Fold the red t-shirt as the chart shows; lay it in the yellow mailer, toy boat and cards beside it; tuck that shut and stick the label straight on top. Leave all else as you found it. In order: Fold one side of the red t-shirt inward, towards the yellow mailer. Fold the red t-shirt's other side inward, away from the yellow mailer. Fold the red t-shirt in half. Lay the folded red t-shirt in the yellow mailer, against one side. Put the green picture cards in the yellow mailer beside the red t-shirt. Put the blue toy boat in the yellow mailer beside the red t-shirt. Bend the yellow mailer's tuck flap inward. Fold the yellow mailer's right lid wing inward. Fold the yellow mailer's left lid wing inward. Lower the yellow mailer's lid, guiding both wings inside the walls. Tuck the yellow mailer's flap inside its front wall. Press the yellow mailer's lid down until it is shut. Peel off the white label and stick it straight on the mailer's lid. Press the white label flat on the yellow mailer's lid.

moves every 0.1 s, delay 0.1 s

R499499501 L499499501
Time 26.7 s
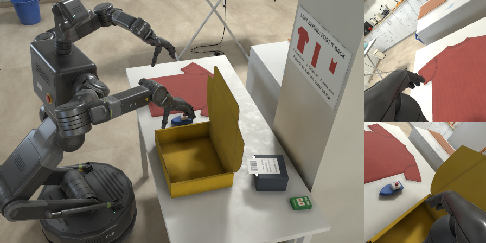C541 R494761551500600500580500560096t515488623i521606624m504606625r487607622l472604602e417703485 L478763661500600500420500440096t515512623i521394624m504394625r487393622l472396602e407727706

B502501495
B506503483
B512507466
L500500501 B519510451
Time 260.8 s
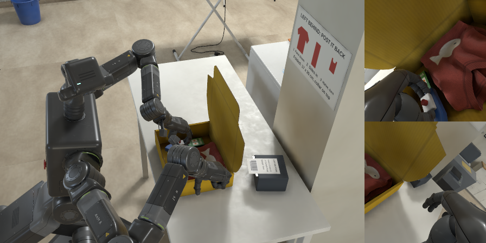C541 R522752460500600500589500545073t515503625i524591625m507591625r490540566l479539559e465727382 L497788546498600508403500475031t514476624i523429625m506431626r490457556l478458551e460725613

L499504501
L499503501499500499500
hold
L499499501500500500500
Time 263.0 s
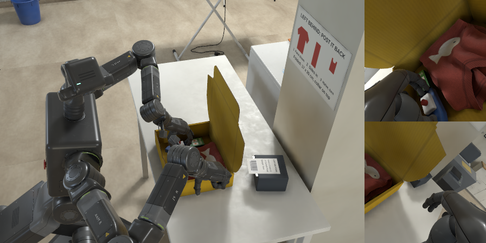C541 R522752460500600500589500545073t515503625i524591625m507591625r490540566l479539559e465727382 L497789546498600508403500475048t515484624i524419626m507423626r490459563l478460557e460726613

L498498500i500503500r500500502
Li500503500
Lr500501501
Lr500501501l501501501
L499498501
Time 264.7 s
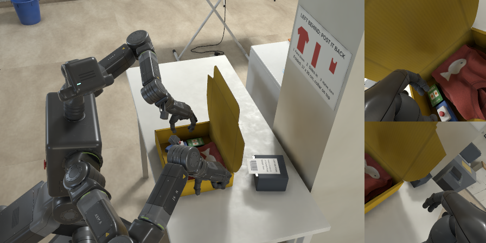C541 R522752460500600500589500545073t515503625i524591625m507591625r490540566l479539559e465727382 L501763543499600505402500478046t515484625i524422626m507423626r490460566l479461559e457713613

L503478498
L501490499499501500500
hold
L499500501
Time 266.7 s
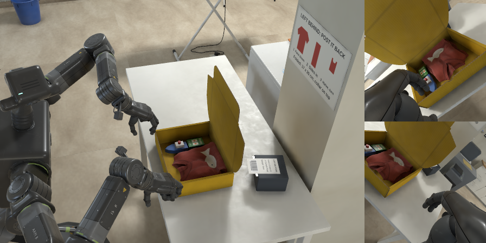C541 R484752449499600500589501545073t515503625i524591625m507591625r490540566l479539559e427727371 L464758531499600503402499480046t515484625i524422626m507423626r490460566l479461559e417711601

hold
hold
hold
R500499501
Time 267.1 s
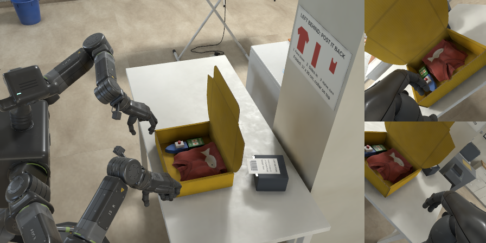C541 R483752448500600500589500545073t515503625i524591625m507591625r490540566l479539559e426727370 L463758531499600503402500480046t515484625i524422626m507423626r490460566l479461559e416711601

Lt506497500i500495500m500499500
Lt532481497i501477498m500486502r500501508l500500502
Lt550459484i502458489m499460499r498488538l499500516
Lt547440467i502449479m498440488r493443553l492475542
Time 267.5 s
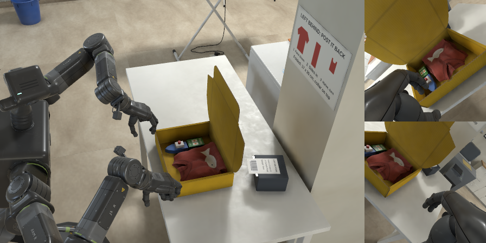C541 R483752448500600500589500545073t515503625i524591625m507591625r490540566l479539559e426727370 L463758531499600503402500480049t545468622i525401624m507407628r490461578l479462563e416711601

Lt517433455i501462480m498442477r493400525l480432535
Lt490447463i500479486m498468483r495411498l481418508
Lt485470478i500491492l486444489
Li501494493m500493493r500486490l498480488
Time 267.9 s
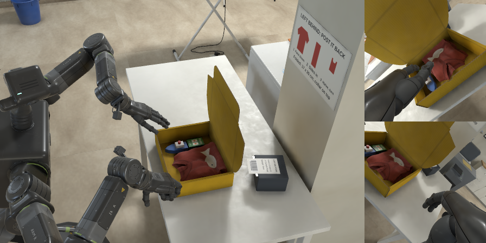C541 R483752448500600500589500545073t515503625i524591625m507591625r490540566l479539559e426727370 L463758531499600503402500480026t561399576i526362603m504353609r483362605l459385592e416711601

Lt495498500i501495494m500494493r499493493l501493493
Rt507503501i500504500m500501500 Lt497499500
Rt535523498i501519495m499513501r500499508l500500502 Li500498498
Rt554549485i502533488m499529499r498512538l500500516
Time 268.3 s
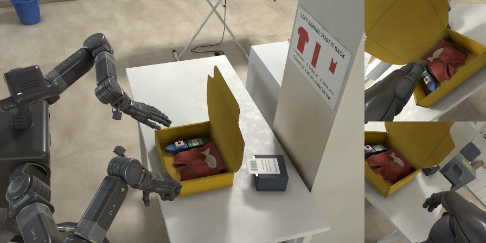C541 R483752448500600500589500545072t525508626i524596625m507594626r490540567l479539560e426727370 L463758531499600503402500480029t556396574i527357597m504347602r482356598l460378586e416711601

Rt549571466i502543476m498549486r493556554l492526542
Rt514577454i502534477m498544481r493599527l480569534
Rt490557462r495589499l479581509
Ri500508492m499511491l486556489
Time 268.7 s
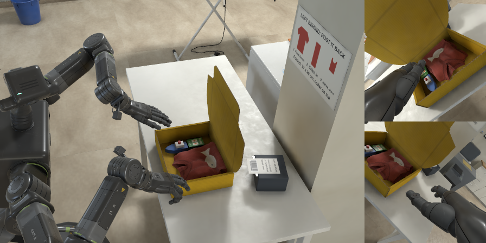C541 R483752448500600500589500545037t569591582i527641600m504645610r483627613l462598602e426727370 L463758531499600503402500480029t556396574i527357597m504347602r482355598l460378586e416711601

Rt489511492i500503497m500508492r500513490l497523484
Rt493505498r499508492l502508492
L504489500500500499500
L513474500500499498500
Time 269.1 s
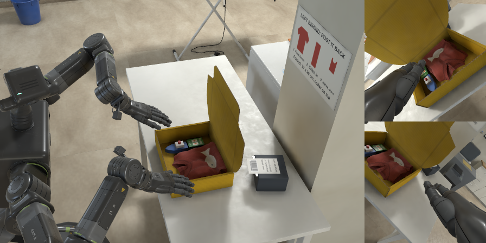C541 R483752448500600500589500545030t556604574i527644597m504653602r482644599l460623585e426727370 L463757531499600503402500480029t556396574i527357597m504347602r482355598l460378586e417711601

L520462500499499497500
L522458500499499497500
L522458500499499497500
L523459500500499497500e502483486
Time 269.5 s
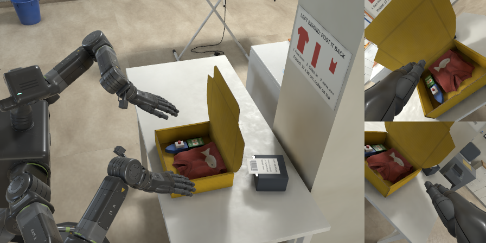C541 R483752448500600500589500545030t556604574i527644597m504653602r482645598l460623585e426727370 L472742531503600502402503478029t556396574i527357597m504347602r482355598l460378586e417706597

L524461500500499497500e502484486
L526461500500499496500e502484485
L529464500500499496500
L532466501500499496500
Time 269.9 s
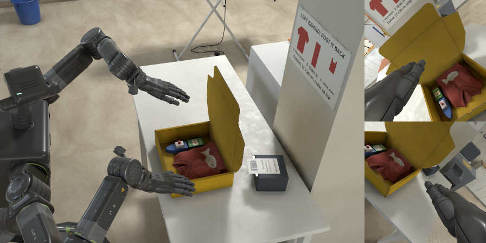C541 R483752448500600500589500545030t556604574i527644597m504653602r482645598l460623585e426727370 L483727530507600502403507477029t556396574i527357597m504347602r482355598l460378586e418699591

L534469501500499496500
L536470501500499496500
L536471501501499496500
L536472501501499496500
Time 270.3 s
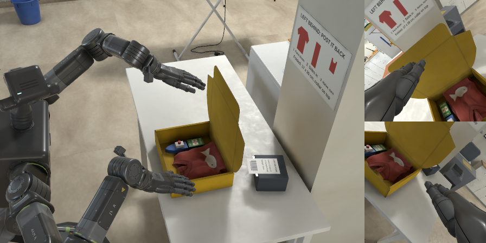C541 R483752448500600500589500545030t556604574i527644597m504653602r482645598l460623585e426727370 L498715530511599503404511476029t556396574i527357597m504347602r482355598l460378586e422697582

L527479501
L513489501
hold
hold
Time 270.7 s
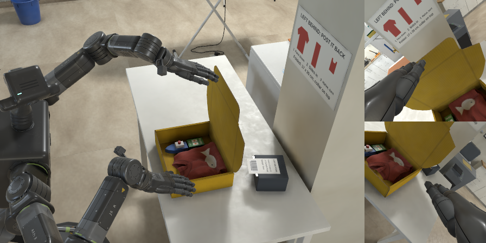C541 R483752448500600500589500545030t556604574i527644597m504653602r482645598l460623585e426727370 L505710530513599503404513475029t556396574i527357597m504347602r482355598l460378586e424695576

hold
L507500503500500499500
L516500506
L522501507
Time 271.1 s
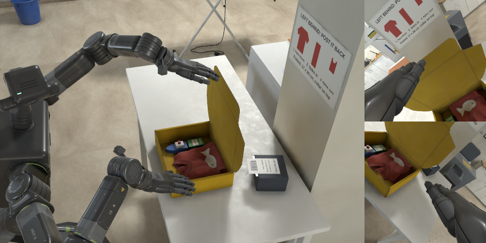C541 R483752448500600500589500545030t556604574i527644597m504653602r482645598l460623585e426727370 L508710531514599503404514475029t556396574i527357597m504347602r482355598l460378586e425696575

L521501507e506502486
L516503505
L510504504
L504506503
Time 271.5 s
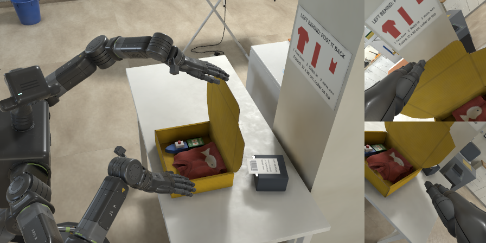C541 R483752448500600500589500545030t556604574i527644597m504653602r482645598l460623585e427727370 L515711533513599503404514475029t556396574i527357597m504347602r482355598l460378586e426697571

L500505502
L495503500500499499500
L492502499
L490502499
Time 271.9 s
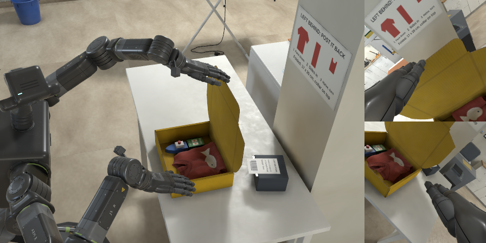C541 R483752448500600500589500545030t556604574i527644597m504653602r482645598l460623585e427727370 L515714533514599504404515475029t556396574i527356597m504347602r482355597l460378586e427698572

L490501499
L491501499
L491501499
L491502499
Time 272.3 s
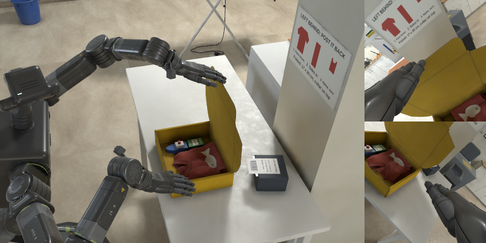C541 R483752448500600500589500545030t556604574i527644597m504653602r482645598l460623585e427727370 L512714532515599504404515475030t556396574i527356596m504347602r482355597l460378586e426698575

L490503498i500501501r501500501
L490504498
L490504499i500501502
L491505499r500503503
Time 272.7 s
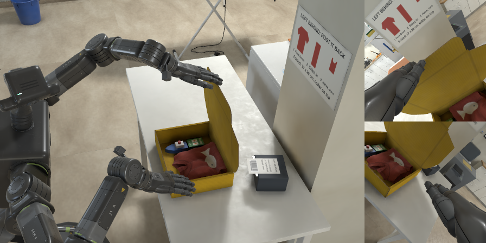C541 R483752448500600500589500545030t556604574i527644597m504653602r482645598l460623585e427727370 L508716531515599504405515475030t556396574i527355596m504347602r483354596l460378586e425698577

L491506499i500502502r500504504
L492507499i500501502r500503503
L492506499i500501501r500501500
Li500502502
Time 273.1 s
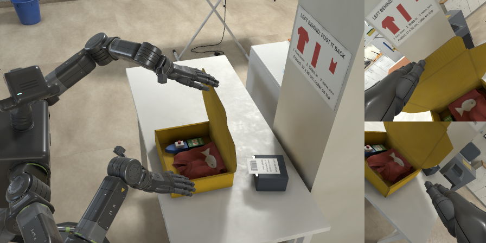C541 R483752448500600500589500545030t556604574i527644597m504653602r482645598l460623585e427727370 L506717531516599504405516475030t556396574i527355595m504347602r483355597l460378586e424699580

Li500502502
Li500503503r499502502
Li500503504
hold
Li500504504
Li500504504
Li500504504r500501502
Li500503504r500501502
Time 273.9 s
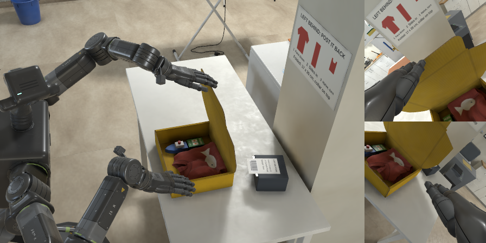C541 R483752448500600500589500545030t556604574i527644597m504653602r482645598l460623585e427727370 L505718530516599504405516475029t556396574i527357597m504347602r482355597l460378586e424699580

R500499510502500497500 Li500504504r500502503
R503500526504500492500 Li500503504r500501502
R504502539506499487500 L499503501
R505502545507499485500 Li500503503
R505502545508499485500 Li500503503
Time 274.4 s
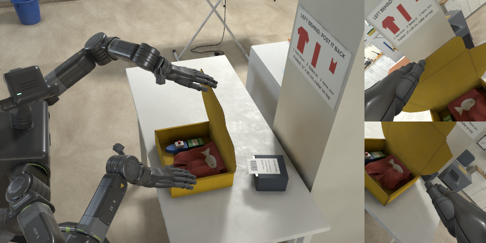C541 R485753459511599506588487545030t556604574i527644597m504653602r482645598l460623585e432726374 L505717531516599504405517475029t556396574i527357597m504347602r482354597l460378586e424699580

R506502545508499486500
R506502545507498486500e524496520
R507502544507498486500e525497522 Le502501498
R508501543507499487500e526498524
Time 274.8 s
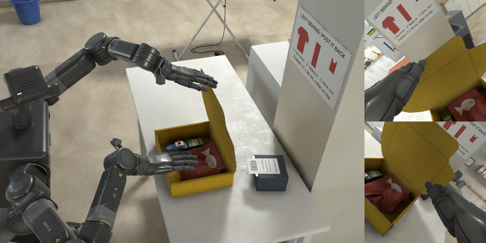C541 R489753477530594516583466545030t556604574i527644597m504653602r482645598l460623585e441724382 L505718531516599504405517475029t556396574i527357598m504347602r482354597l460378586e424699580

R509501541506499489500 Le500498498
R510501539505500491500
R511500539504500492500 Lr500502502
R512500539504500493500 Li499502502
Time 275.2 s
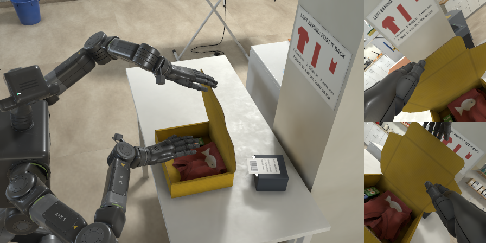C541 R493754493543587523577451542030t556604574i527644597m504653602r482645598l460623585e452725394 L505718531516599504405517475029t556396574i527357597m504347602r482354597l460378586e424698580

R512499539504499493500
R513499538504499493500
R512500538504499492500e518507534 Li500502503
R512500536504500491500e516507533 Lr500502502
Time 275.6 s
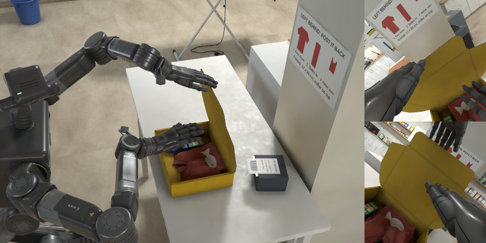C541 R499754508550582528571442540030t556604574i527644597m504653602r482645598l460623585e460728407 L505718531516599504405516475029t556396574i526357597m504347602r482354597l460378586e424698580

R512501533505500491500e513510529
R512500527505500492500
R512501523504499494500
R513500520502500496500 Ll500499499
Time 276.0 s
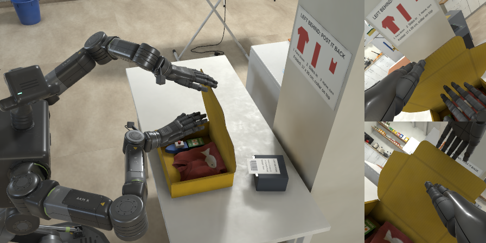C541 R504754521559574533564433536030t556604574i527644597m504653602r482645598l460623585e465731417 L505718531516599504405516475029t556396574i527356597m504347602r482355597l460378586e424698580

R514499518502500497500
R511499514
R505500507
R501499502500500499500
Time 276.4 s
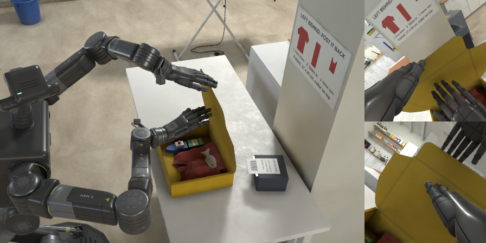C541 R510754527561571535562430535030t556604574i527644597m504653602r482645598l460623585e466733422 L505718531516599504405516475029t556396574i527356597m504347602r482355597l460377585e424698580

Ll499500500
R499499500
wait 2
R500499500
R502498501 Ll500501501
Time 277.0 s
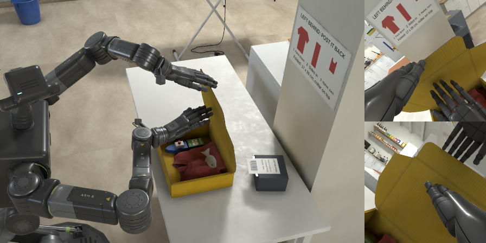C541 R510754527561571535562429535030t556604574i527644597m504653602r482645598l460623585e466733422 L505718531516599504405516475029t556396574i527356597m504347602r482355597l460377585e424698580

R504498502
R505498502 Lr499501501
R505499502e500497502
R505499502 Li499503504
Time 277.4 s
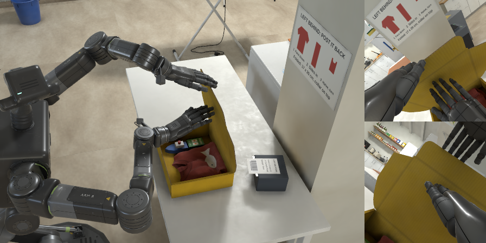C541 R512754528562571535562429535030t556604574i527644597m505654602r482645598l460623585e466733423 L505718531516599504405516475029t556396574i527356597m504347602r482355597l460377585e424698580

R505499502
R505499502 Li499503503r500501502
R506499502
R506499502 Lr500501502
